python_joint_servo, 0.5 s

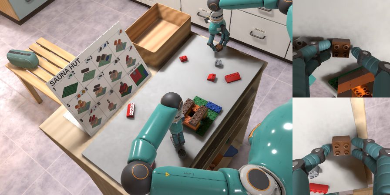R joints 132 77 -116 76 120 -83 121, 549 -386 896, -16 3 -99, -25 -97 1, 36, tips 0 -27 145, 12 26 147, -12 27 146. L joints 125 70 -89 122 -77 80 45, 426 146 899, 0 0 -100, 85 -53 0, 37, tips 0 27 145, 12 -27 146, -12 -27 146. Torso joints 383. Base. Camera 46 583 1951, 45 -40 -80, -77 -63 -13
right.servo_j([2.298, 1.350, -2.032, 1.327, 2.097, -1.452, 2.112])
right.gripper.move(0.036)
right.move_thumb(0.000, -0.027, 0.145)
right.move_index(0.012, 0.026, 0.147)
right.move_middle(-0.012, 0.027, 0.146)
left.servo_j([2.185, 1.224, -1.546, 2.128, -1.339, 1.393, 0.779])
left.gripper.move(0.037)
left.move_thumb(0.000, 0.027, 0.145)
left.move_index(0.012, -0.027, 0.146)
left.move_middle(-0.012, -0.027, 0.146)
torso.move(0.383)
base.move(0.000, 0.000, 0.000)

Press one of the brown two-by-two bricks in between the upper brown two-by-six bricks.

right.servo_j([2.293, 1.351, -2.031, 1.328, 2.095, -1.447, 2.111])
right.gripper.move(0.013)
right.move_thumb(0.000, -0.012, 0.142)
right.move_index(0.012, 0.015, 0.144)
right.move_middle(-0.012, 0.016, 0.144)
left.servo_j([2.182, 1.224, -1.546, 2.129, -1.342, 1.391, 0.781])
left.gripper.move(0.013)
left.move_thumb(0.000, 0.012, 0.142)
left.move_index(0.012, -0.016, 0.144)
left.move_middle(-0.012, -0.015, 0.144)
